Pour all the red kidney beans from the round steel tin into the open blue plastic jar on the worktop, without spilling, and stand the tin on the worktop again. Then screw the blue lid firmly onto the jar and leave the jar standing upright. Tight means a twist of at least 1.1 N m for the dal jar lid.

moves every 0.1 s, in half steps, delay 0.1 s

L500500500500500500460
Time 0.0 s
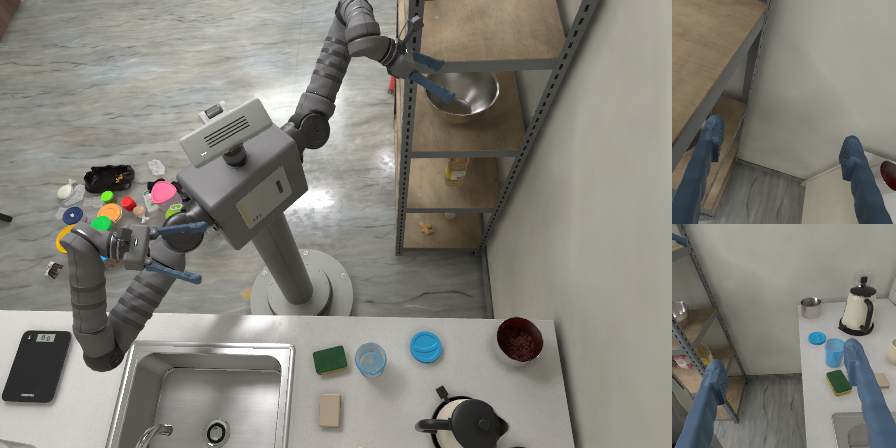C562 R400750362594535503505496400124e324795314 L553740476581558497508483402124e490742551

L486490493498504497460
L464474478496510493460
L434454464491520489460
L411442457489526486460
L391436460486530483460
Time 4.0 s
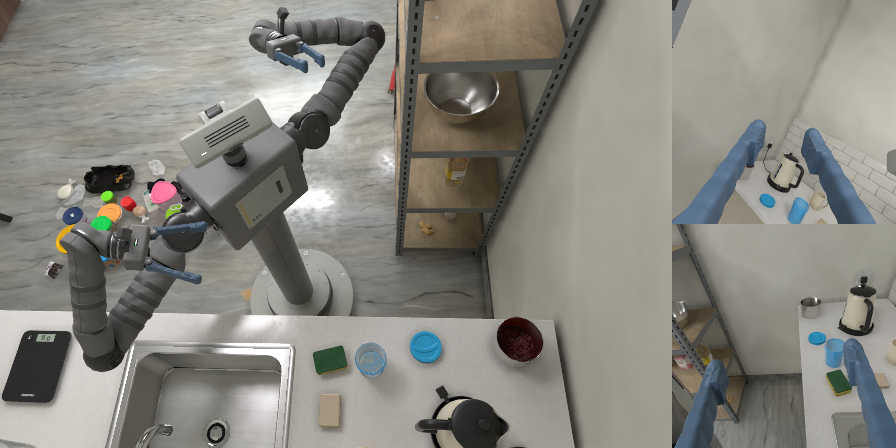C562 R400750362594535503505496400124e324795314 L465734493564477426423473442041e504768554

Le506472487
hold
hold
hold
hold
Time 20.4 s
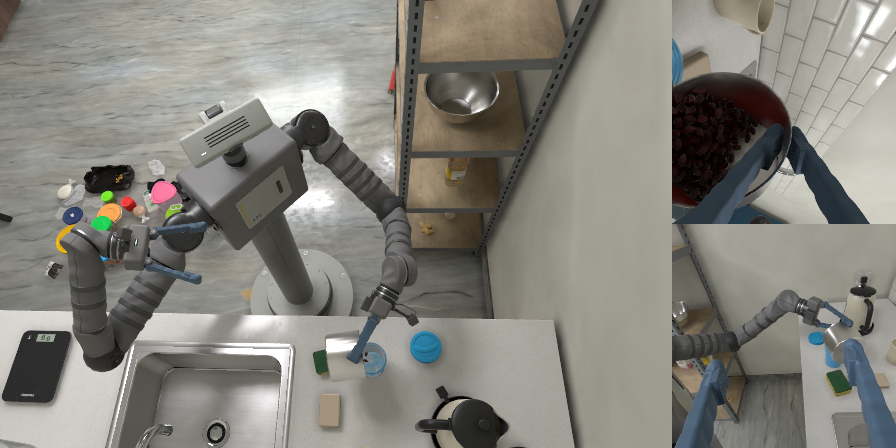C562 R400750362594535503505496400124e324795314 L485806309449520416508404472002e515838434

L515500502497500518500
L517500501499500517500
L517500501498500515500
L515498502498500515500
L515498502498500515500
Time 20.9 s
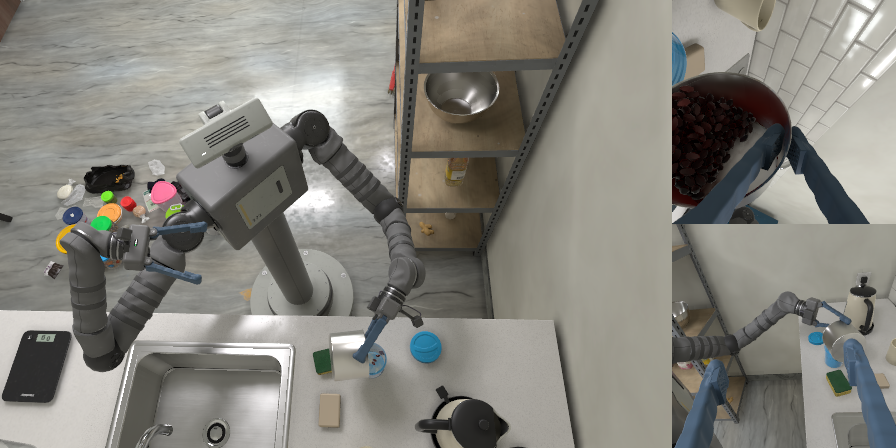C562 R400750362594535503505496400124e324795314 L488806309447513416519406473002e513841435

L514498503498500515500
L513498501499500513500
L511498502499500513500
L508498502499500510500
L508500502499500510500
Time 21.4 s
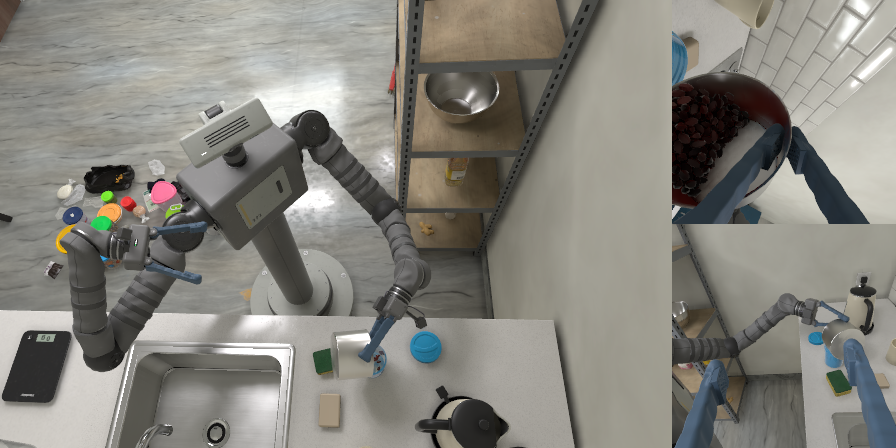C562 R400750362594535503505496400124e324795314 L491806310446507416528407474002e511843436

L508500502498500508500
L510500501499500510500
L507498500499500510500
L507498500499500510500
L507500500501500509500
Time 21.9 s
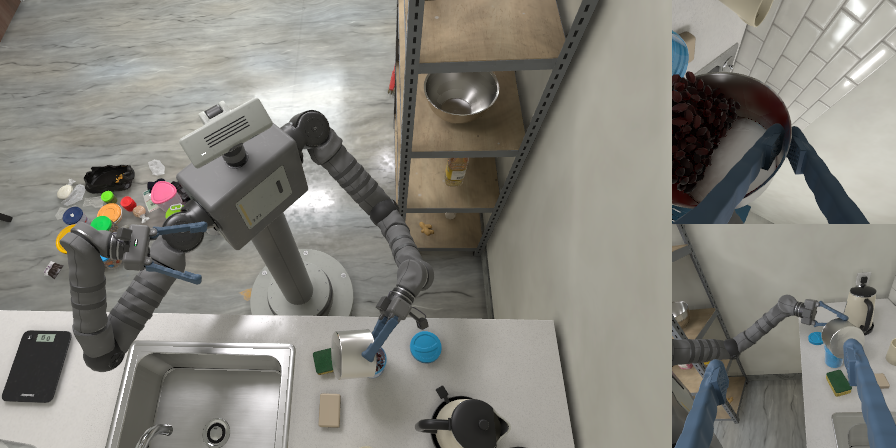C562 R400750362594535503505496400124e324795314 L493806310446503416533409475002e510844436

L510500501501500509500
L510500501498500508500
L508500502498500508500
L508500502498500508500
L508500502499500510500
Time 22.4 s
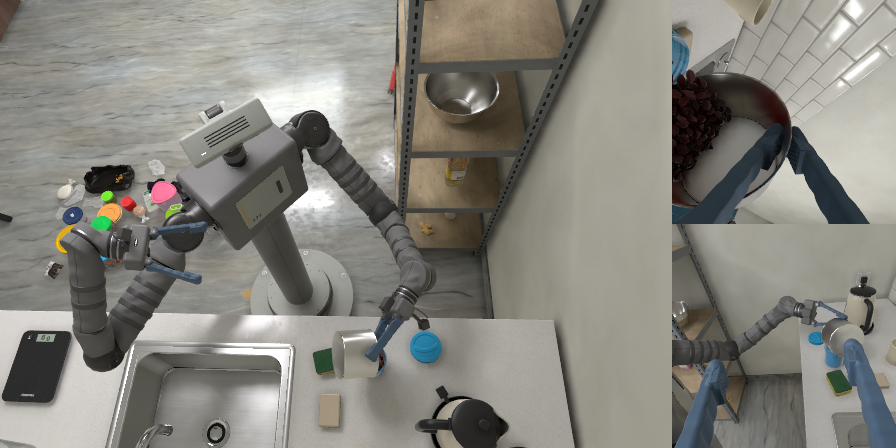C562 R400750362594535503505496400124e324795314 L495806310446499416539411476002e509846436

L508500502499500510500
L508502502499500510500
L508502502498498508500
L507502500498500508500
L507500500499500510500
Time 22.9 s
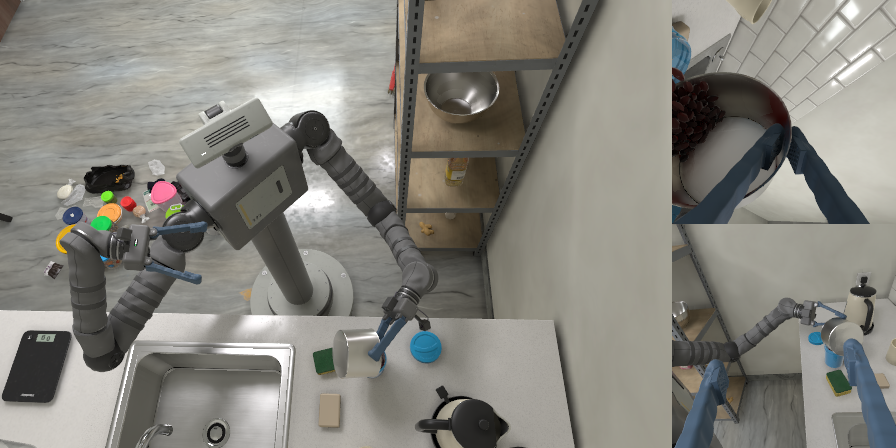C562 R400750362594535503505496400124e324795314 L497807311446495416545414477002e507847436

L507500500501500509500
L510500501501500509500
L510502501498500508500
L510502501499500510500
L510504501499500510500
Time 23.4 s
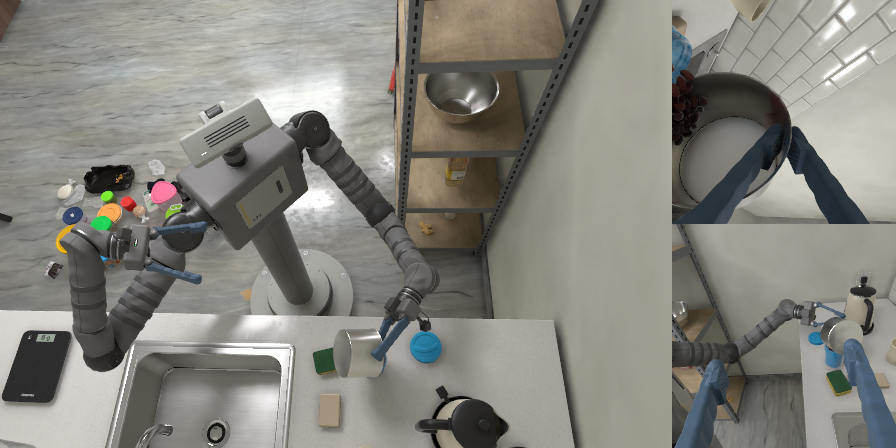C562 R400750362594535503505496400124e324795314 L498807311446491416550416477002e506848436

L510502501499500510500
L508502502
hold
hold
L500500500
